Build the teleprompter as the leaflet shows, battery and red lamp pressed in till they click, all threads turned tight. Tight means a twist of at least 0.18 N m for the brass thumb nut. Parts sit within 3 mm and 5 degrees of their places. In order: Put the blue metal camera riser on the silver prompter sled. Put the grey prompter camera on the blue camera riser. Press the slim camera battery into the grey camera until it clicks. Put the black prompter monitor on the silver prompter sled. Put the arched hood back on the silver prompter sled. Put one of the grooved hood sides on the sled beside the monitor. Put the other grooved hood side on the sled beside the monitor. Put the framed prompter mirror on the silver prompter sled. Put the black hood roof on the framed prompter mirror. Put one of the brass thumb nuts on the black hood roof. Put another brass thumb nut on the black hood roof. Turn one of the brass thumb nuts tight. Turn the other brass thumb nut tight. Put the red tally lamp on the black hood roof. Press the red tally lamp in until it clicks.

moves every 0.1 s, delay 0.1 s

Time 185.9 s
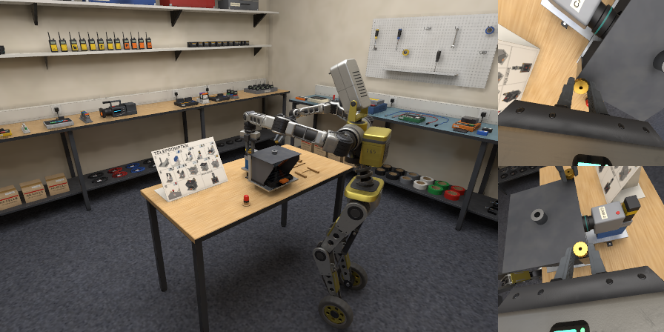C524 R538658713446571455435499576026e637613760 L496663678500600500587500450025e534604617

R500506501
R500506500
R500506500
hold
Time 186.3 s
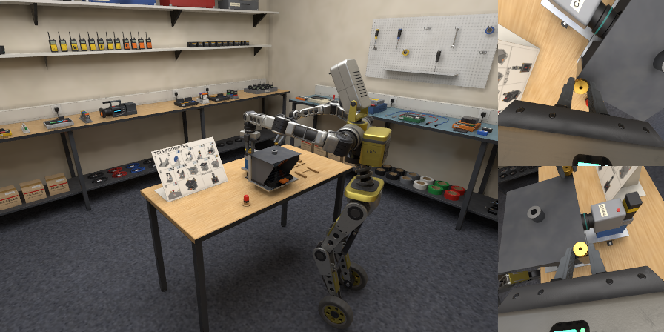C524 R538660714446571455436499576026e636614760 L496663678500600500587500450025e534604617

hold
hold
R500501500500500500514
hold
hold
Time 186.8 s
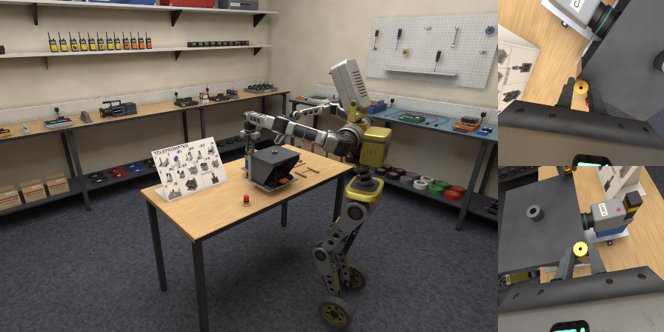C524 R538661714446571455436499576039e636615760 L496663678500600500587500450025e534604617

hold
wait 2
R500500499506493501500
R499501499513486503500
R499501500521477505500
